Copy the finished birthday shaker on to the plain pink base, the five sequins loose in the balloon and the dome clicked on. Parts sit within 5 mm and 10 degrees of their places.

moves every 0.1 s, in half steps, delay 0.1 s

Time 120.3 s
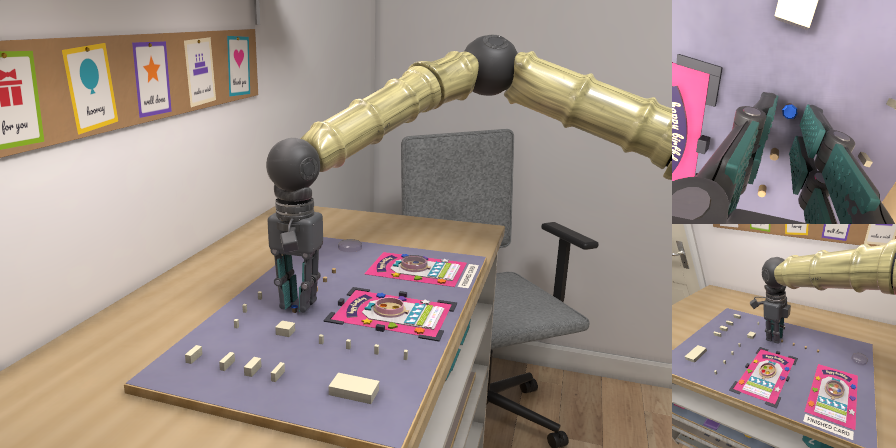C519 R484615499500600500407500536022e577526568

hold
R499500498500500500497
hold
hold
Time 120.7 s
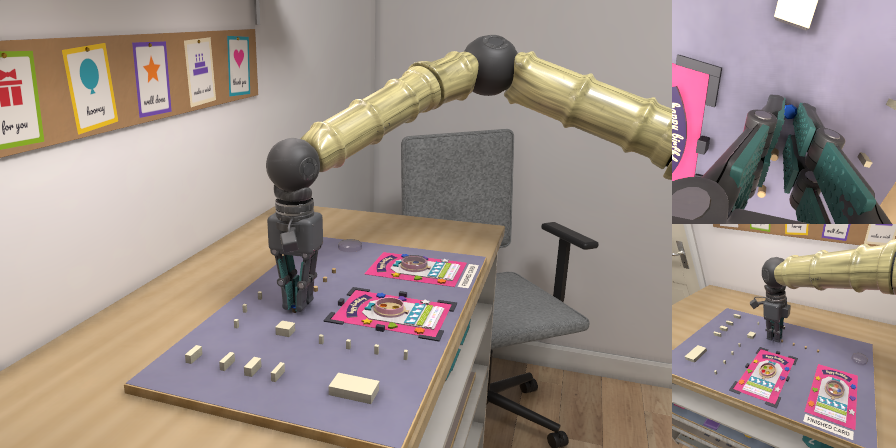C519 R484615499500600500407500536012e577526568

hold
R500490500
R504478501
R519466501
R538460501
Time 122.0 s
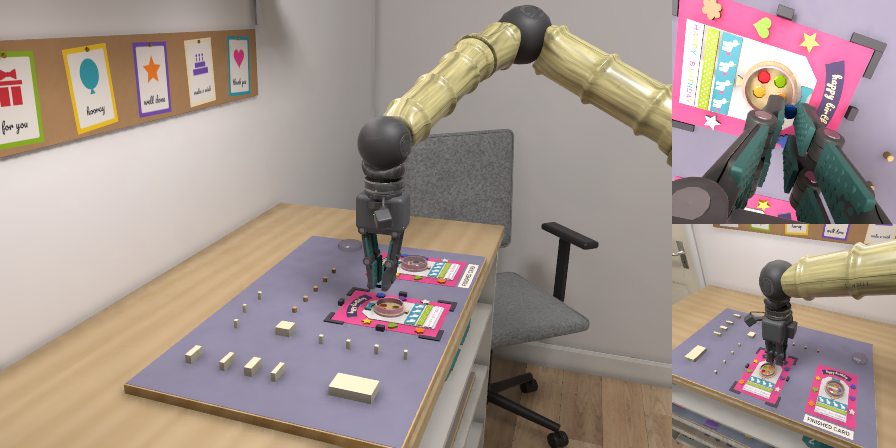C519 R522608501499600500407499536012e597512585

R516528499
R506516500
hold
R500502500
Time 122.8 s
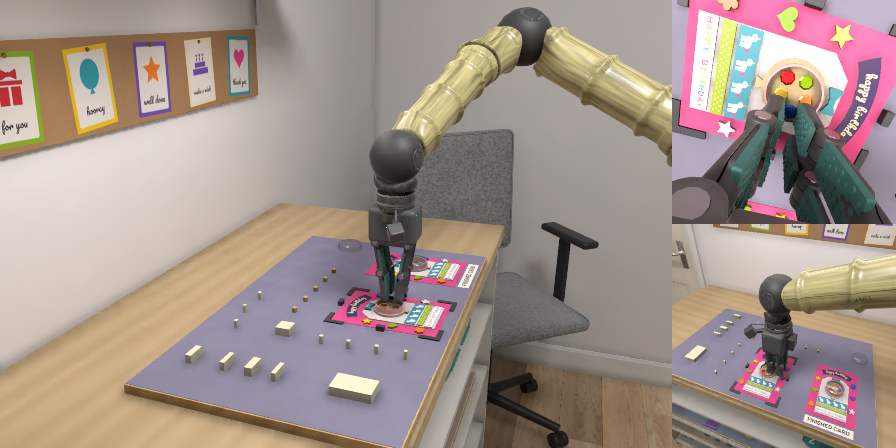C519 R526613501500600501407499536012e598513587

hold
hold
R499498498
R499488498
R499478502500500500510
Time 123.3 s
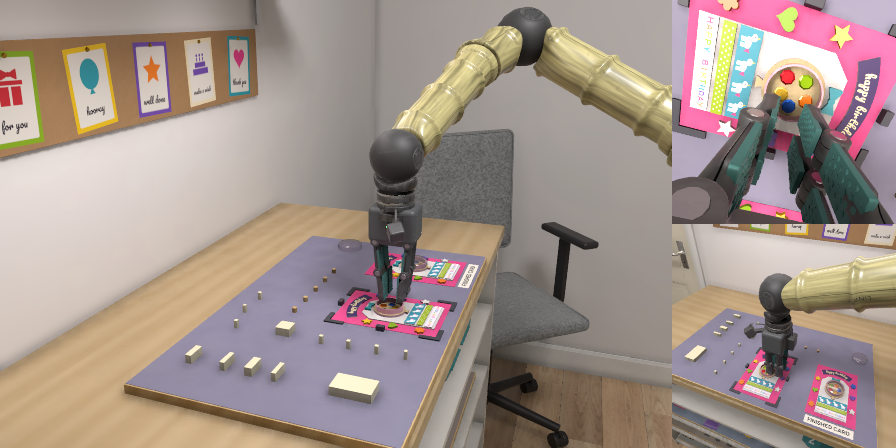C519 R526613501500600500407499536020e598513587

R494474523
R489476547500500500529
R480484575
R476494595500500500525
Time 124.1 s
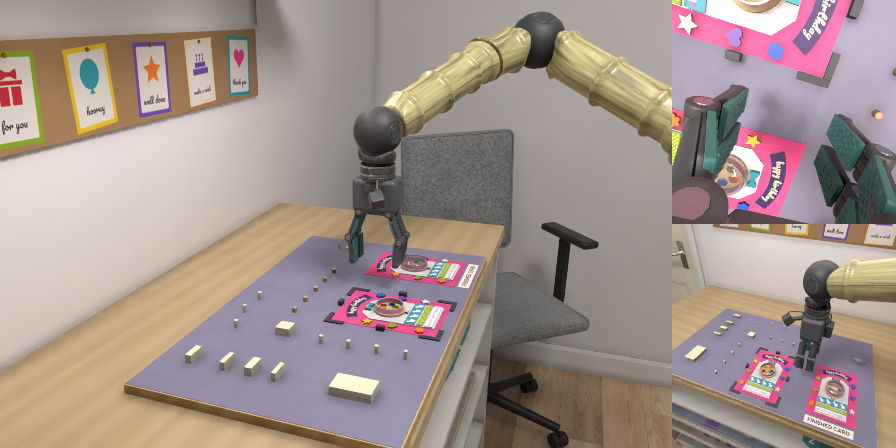C519 R519607528500600500407500536075e609516599

R473500600
R474500602
R473500600
R475500597
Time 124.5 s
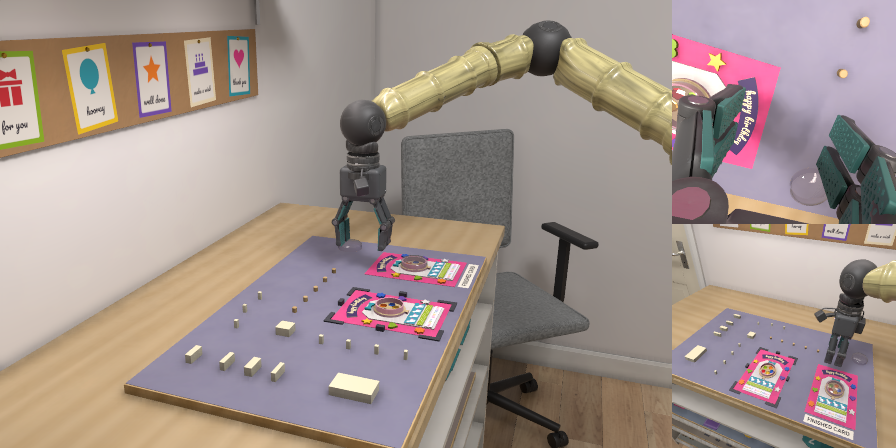C519 R514607550500600500407500536074e616521606

R477504586
R481508570
R487510548
R493512525
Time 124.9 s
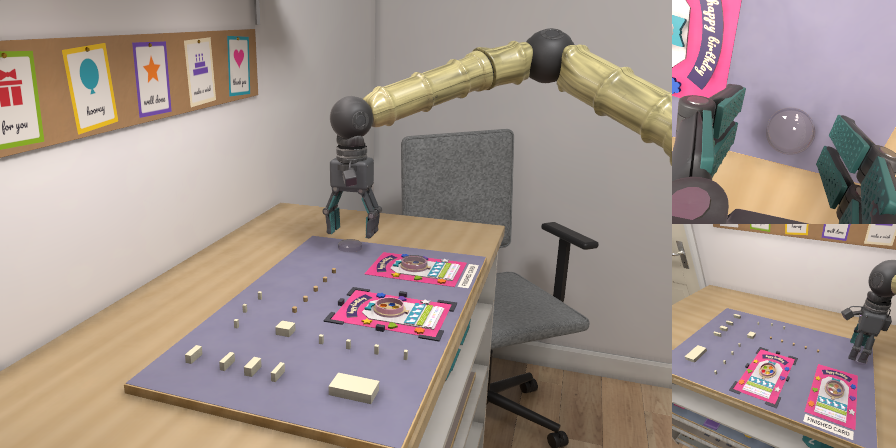C519 R509608569500600500407500536074e619525610

R497508509
hold
hold
hold
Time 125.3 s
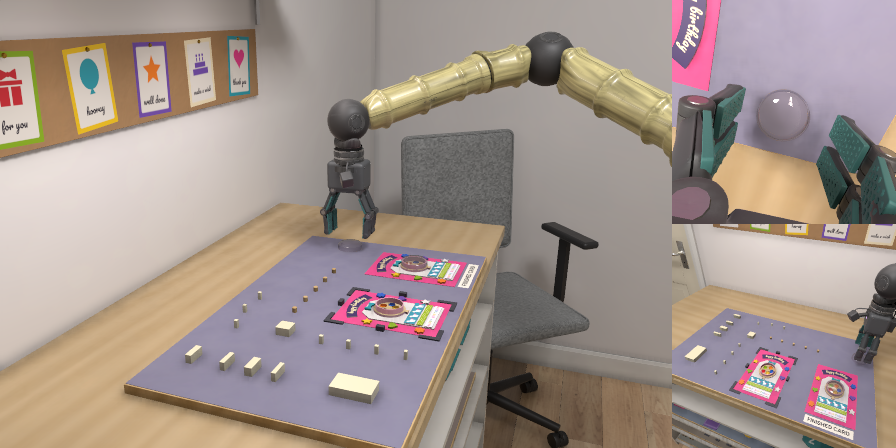C519 R508609573500600500407500536074e619526610

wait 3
R501498496
hold
hold
R500500500
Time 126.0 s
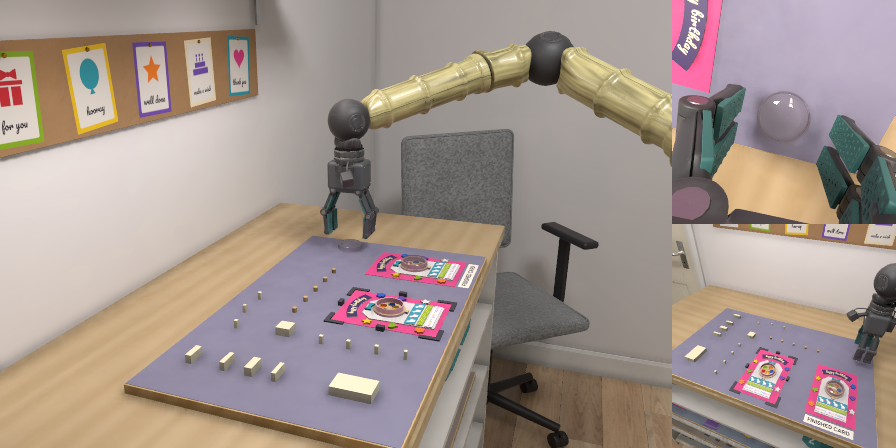C519 R508609572500600500407500536074e619526610

R500502500
R501516502
R501530502
R501532502
R500524500
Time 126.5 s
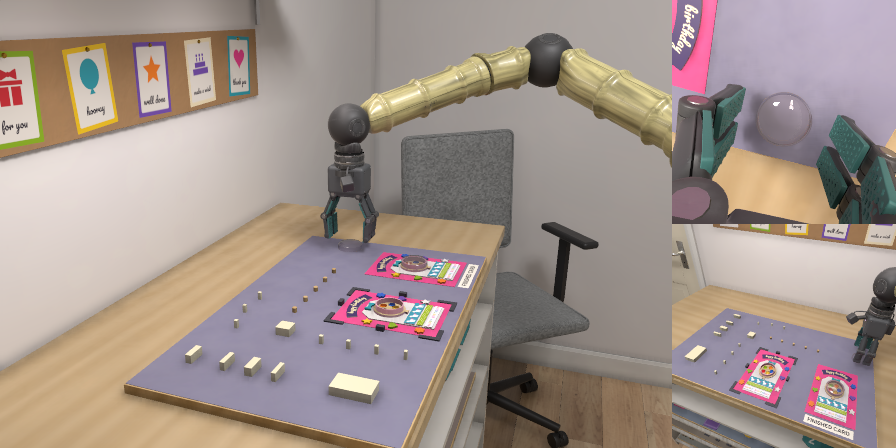C519 R508613573500600500407500536074e618527610

R501512498
R501504498
hold
R500500500500498500475
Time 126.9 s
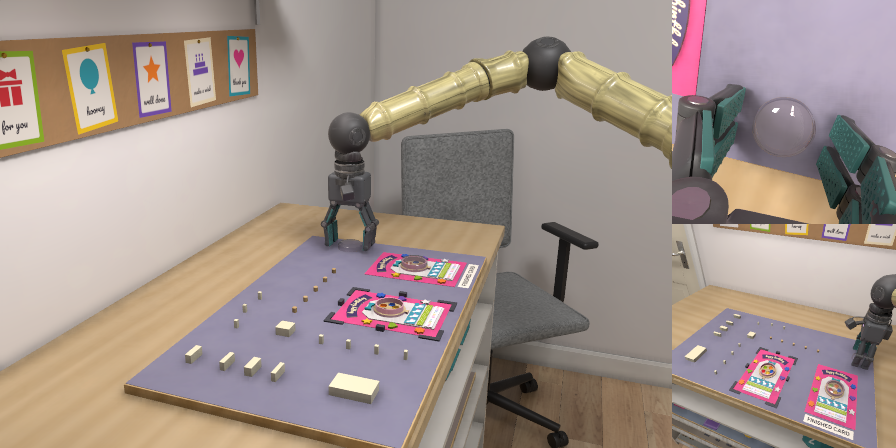C519 R508616573500600500407500536074e618529611

hold
R499498498500500500500
hold
hold
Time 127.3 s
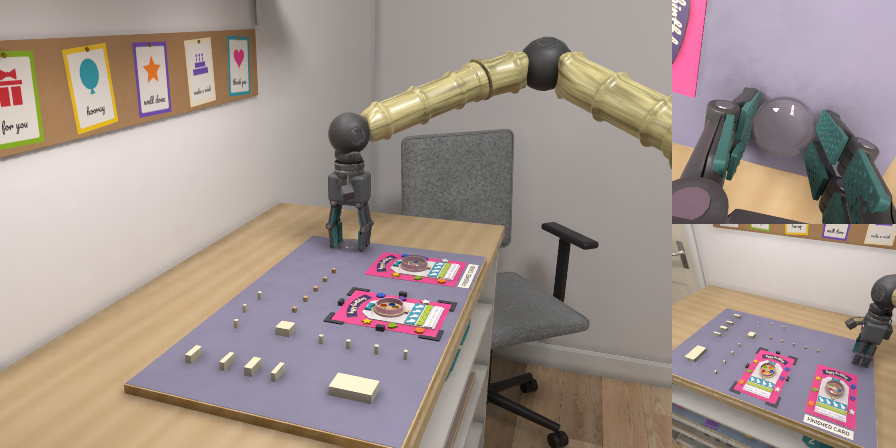C519 R508616573500600500407500536051e618529611

hold
R502490499
R501478498
R504464484
R506456465
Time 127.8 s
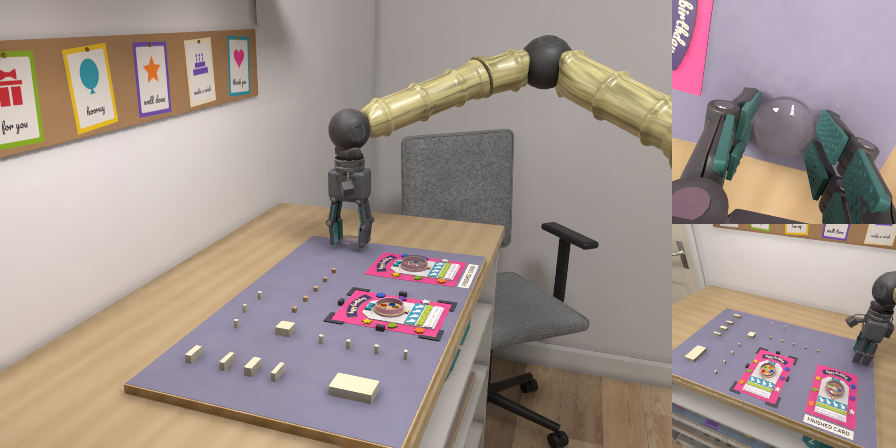C519 R508613573500600500407500536051e618528611

R512460434
R517472409
R521484396
R523494393
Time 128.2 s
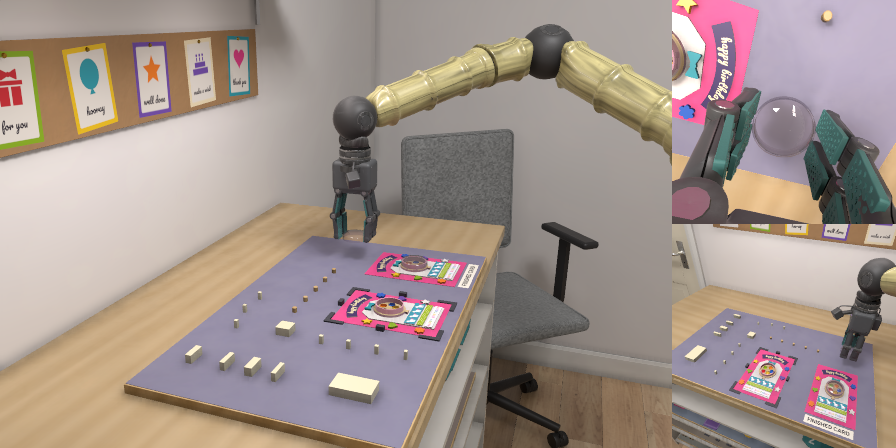C519 R511606557499600501407499536051e617522608

R523498393
R521500394
R522500391
R522498391
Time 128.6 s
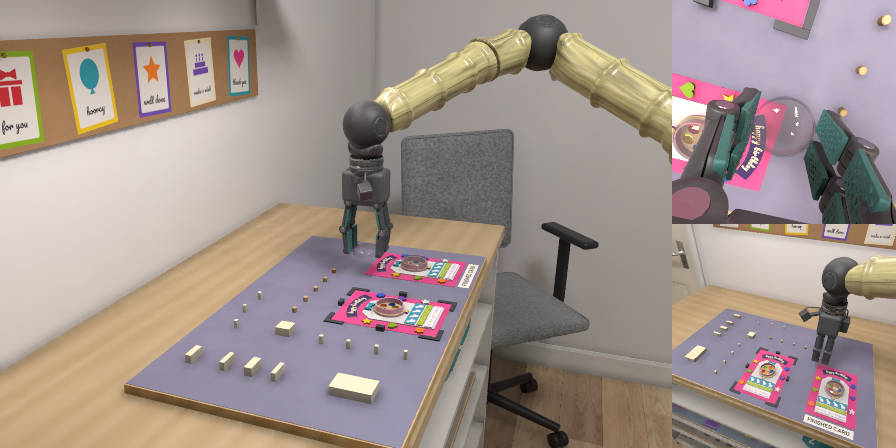C519 R516606534499600501407499536051e611517601

R521498394
R521500394
R521502396
R521504402
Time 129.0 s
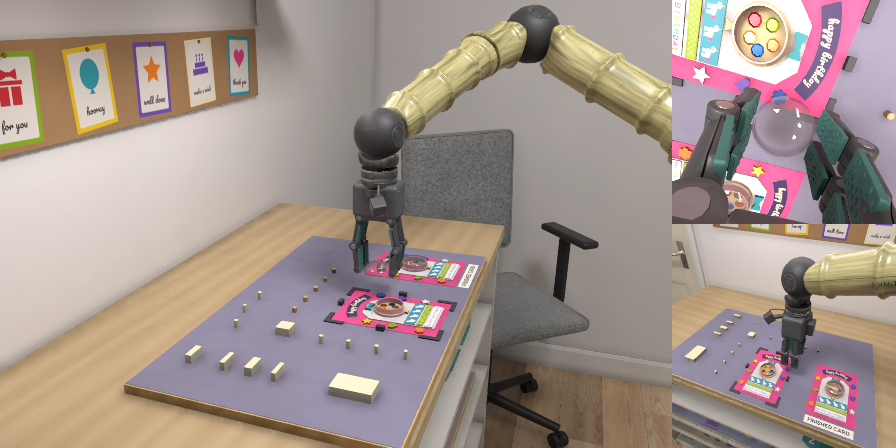C519 R520606510499600501407499536051e603512591

R517512422
R513522444
R506522471
R501518489
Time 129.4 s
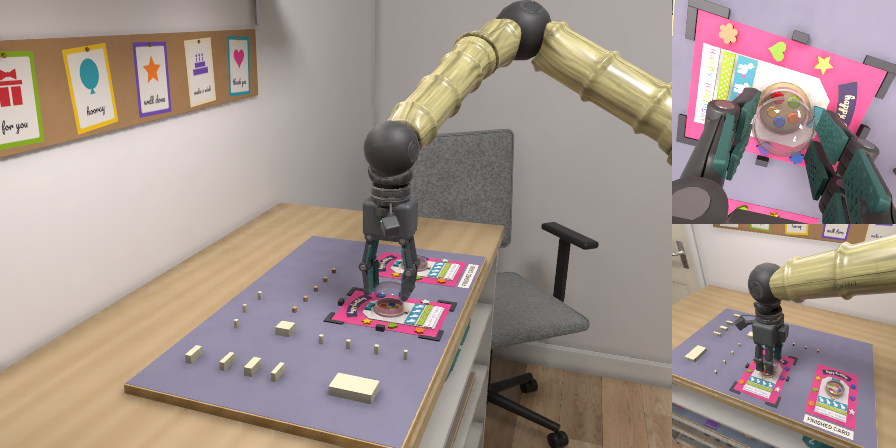C519 R523609495500600501407499536051e595510582

hold
R500504500
R500500500
hold
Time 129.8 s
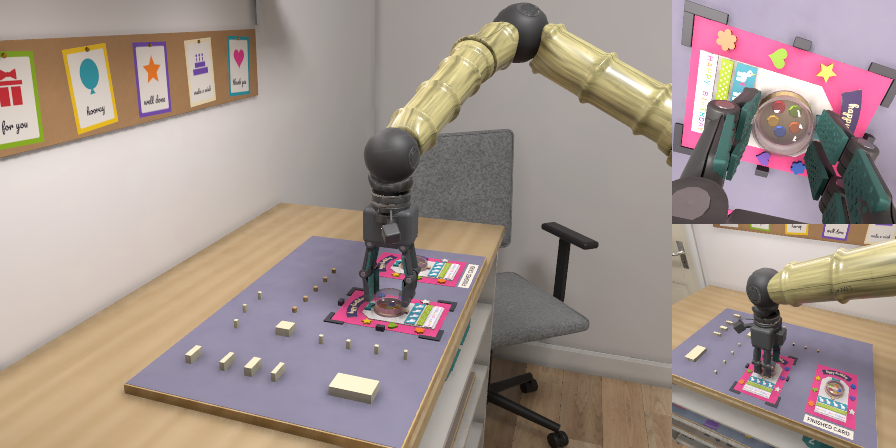C519 R523611494500600500407500536051e594511581

hold
hold
hold
R501500502
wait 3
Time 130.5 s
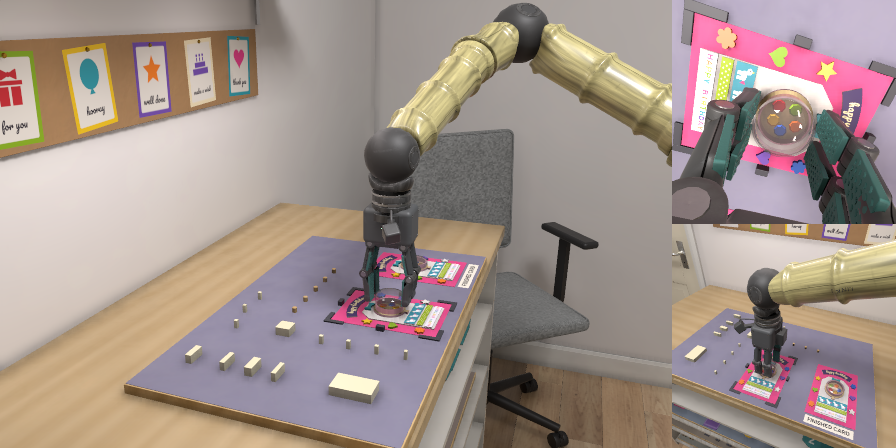C519 R523611494500600500407500536051e594511582

R499502498
R499504496
R499506498
R499506498
R500506500
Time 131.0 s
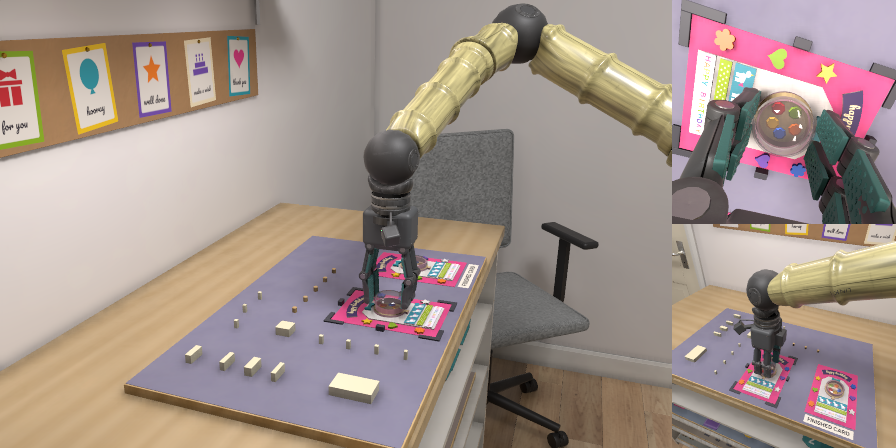C519 R523612494500600500407500536051e594512581

R500508500
R500508500
R500510500500500500497
hold
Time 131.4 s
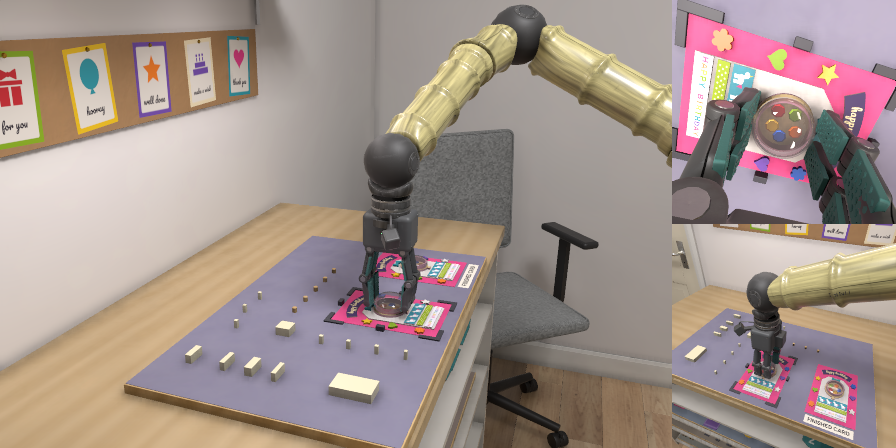C519 R523613494500600500407499536051e593512581

hold
hold
hold
R500502500500500500508
hold
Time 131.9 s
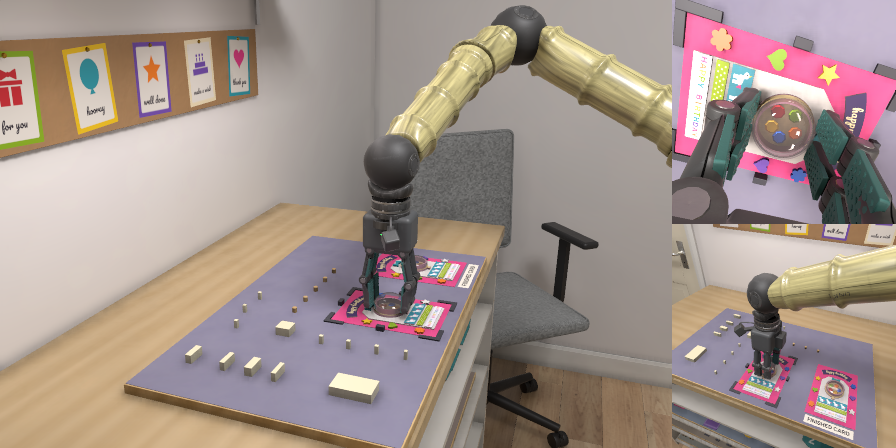C519 R523614494499600500407500536051e593513581

hold
hold
R502496499
R500490500
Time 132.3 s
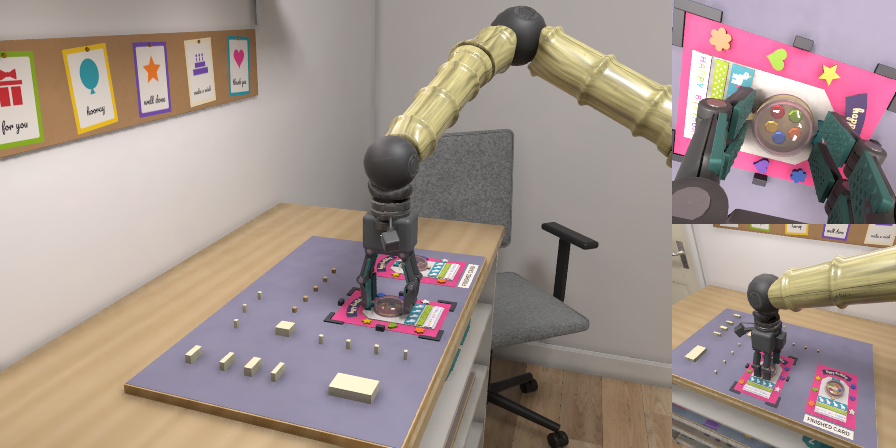C519 R523614494499600500407500536059e593513581

R500484500
R500482500
R500486500
hold
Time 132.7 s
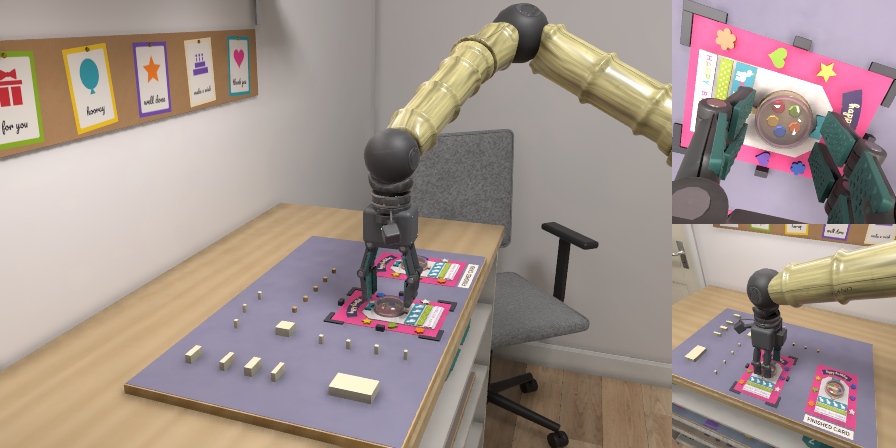C519 R523611494499600500407499536059e594512581

hold
R500500500500500500460
R502500499500500500460
R502500499500500500460
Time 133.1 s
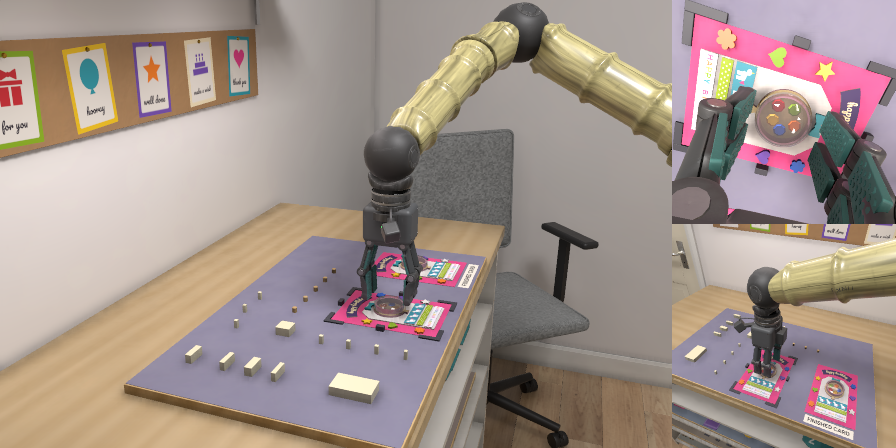C519 R523610494499600500407499536053e594511582

R499500498502500499466
hold
R500500500500500500500
hold
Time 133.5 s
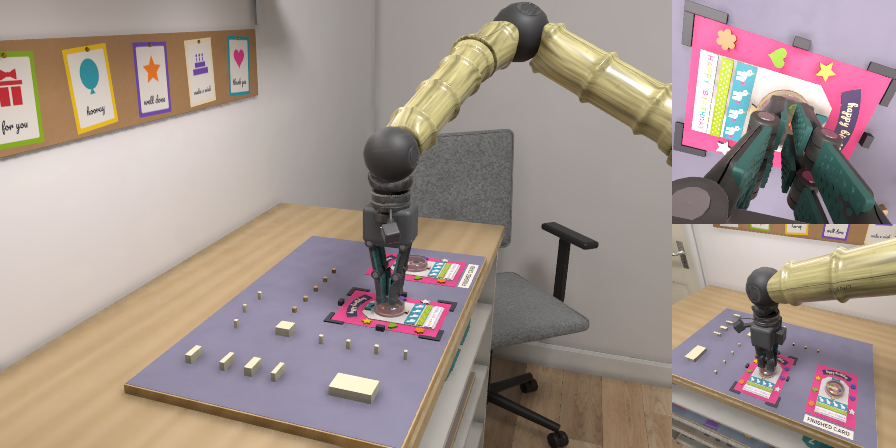C519 R523611494500600501407499536008e594511581

R500502500
R499504498
R499508498
R500508500
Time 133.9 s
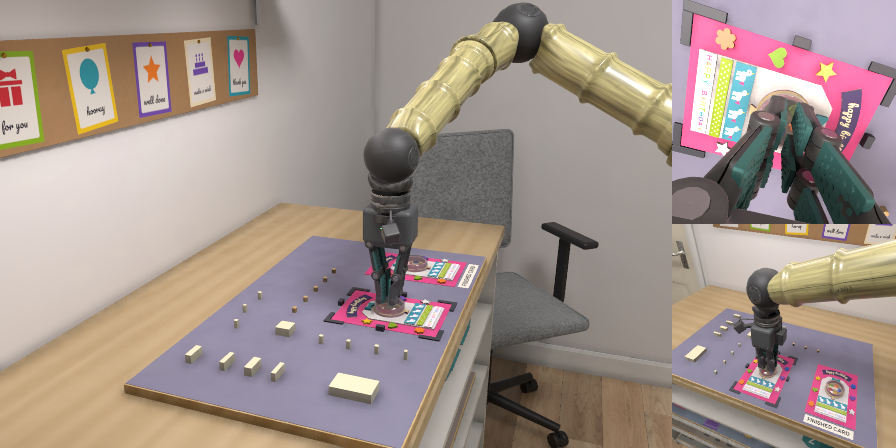C519 R523611494500600500407499536008e594511581

R500510500
R500514500
R500516500
R500518500
R500520500
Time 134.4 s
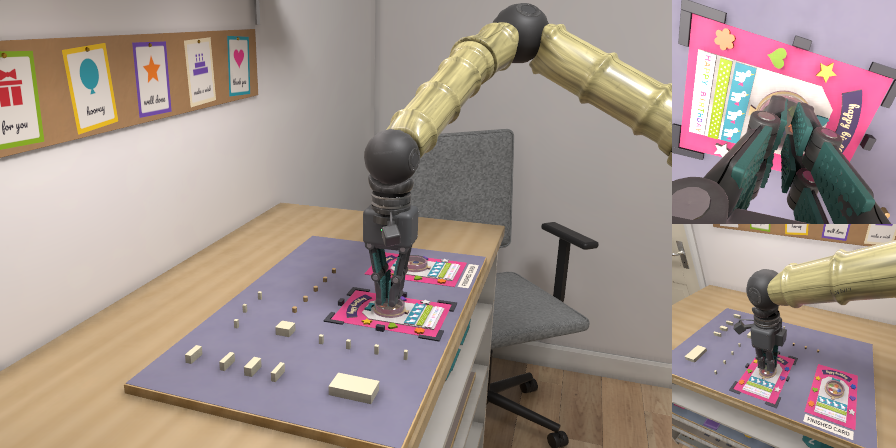C519 R523612494499600500407499536008e594512581

hold
hold
R500504500
R500488500500500500532
R500464500
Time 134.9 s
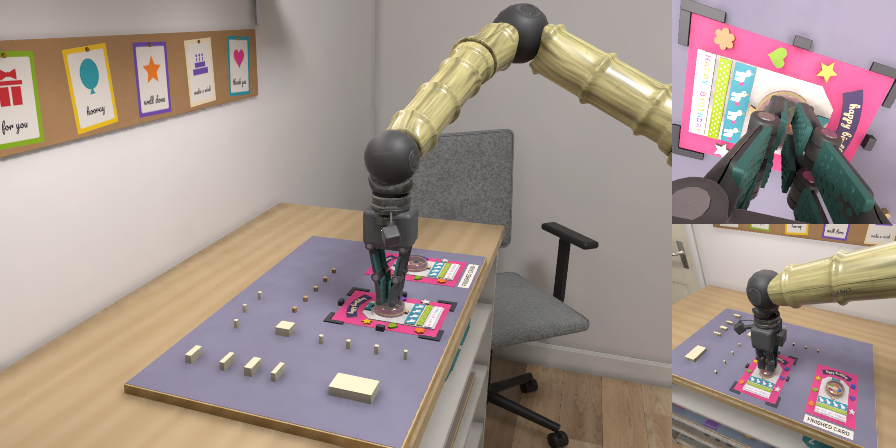C519 R523612494499600500407499536008e594512581

R502438499500500500540
R502422499500500500540
R498416501500500500540
R498418501499500498540
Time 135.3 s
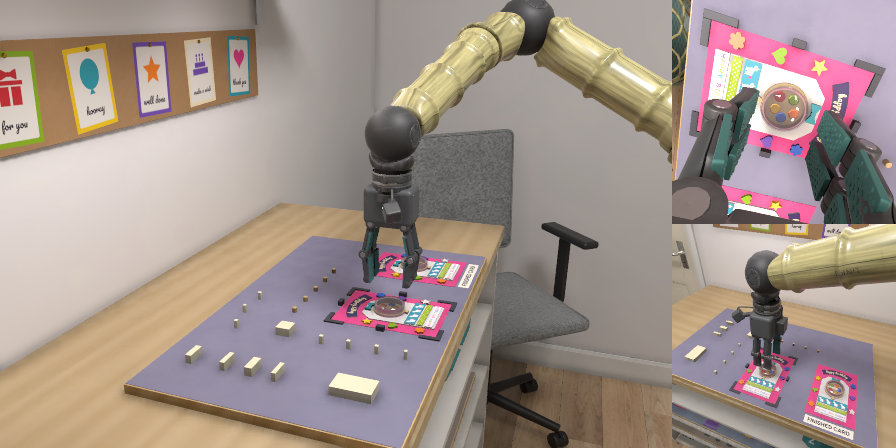C519 R523600494499600500407499536062e598507582

R499426498499500498526
R499442498
R499458498
R500480500
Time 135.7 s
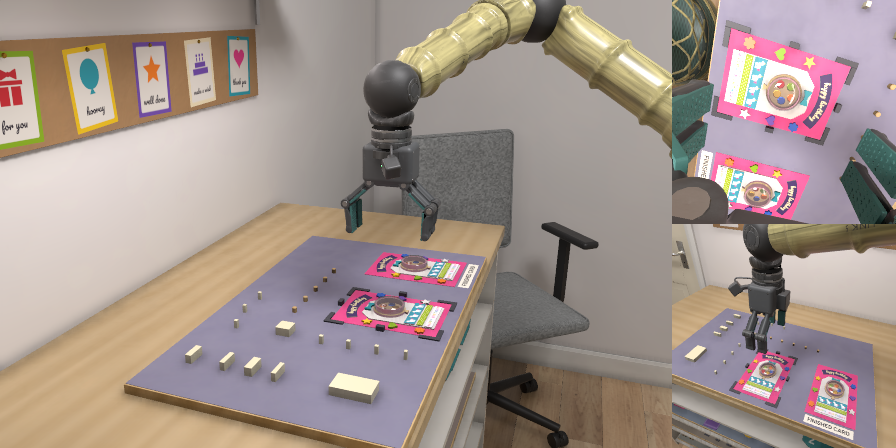C519 R523584494500600500407500536112e602501581

hold
hold
hold
hold
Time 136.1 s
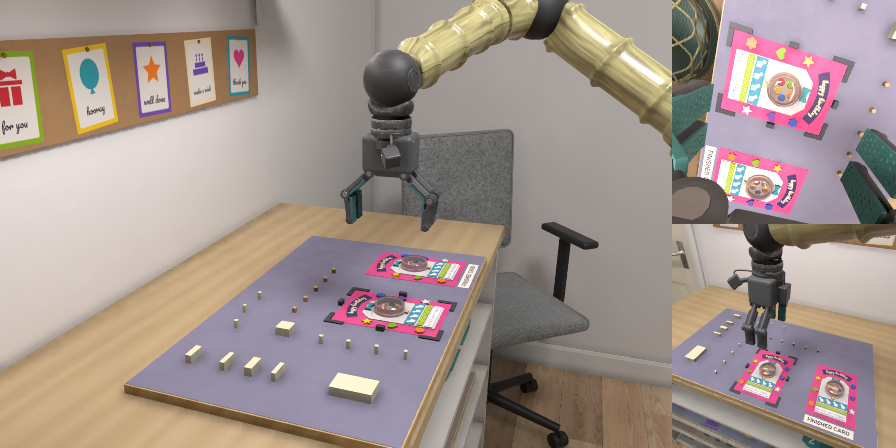C519 R523582494500600500407500536112e603500581

hold
hold
hold
hold
